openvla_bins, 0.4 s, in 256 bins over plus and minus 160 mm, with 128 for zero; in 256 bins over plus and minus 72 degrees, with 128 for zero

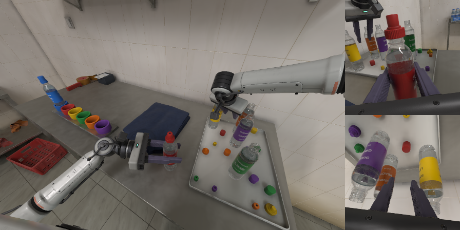R 279 -6 553, 49 33 81, -64 -49 59, 39. L 20 145 442, 98 12 12, 2 64 -76, 50. Base. Head 14 40. Camera 505, 0 -77 -64

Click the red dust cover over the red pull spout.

129 180 172 128 128 128 79 128 128 128 128 128 128 91 128 128 128 128 128
